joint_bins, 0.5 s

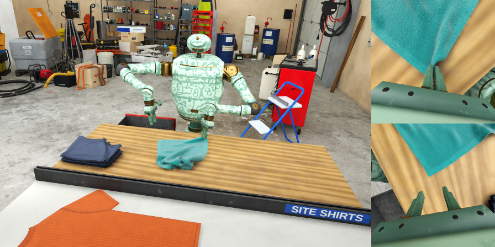R joints 104 63 -118 123 106 -72 -4, 385 -252 961, 3 18 -98, 99 -14 1, 46. L joints 47 39 -82 128 67 -99 55, 319 92 859, 19 -18 -96, -86 -50 -8, 4. Torso joints 374. Base. Camera 2019 206 1697, -91 -13 -40, -16 99 3

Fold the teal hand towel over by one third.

98 102 134 118 107 155 87 107 134 134 127 123 139 149 65 6 128 128 128 128
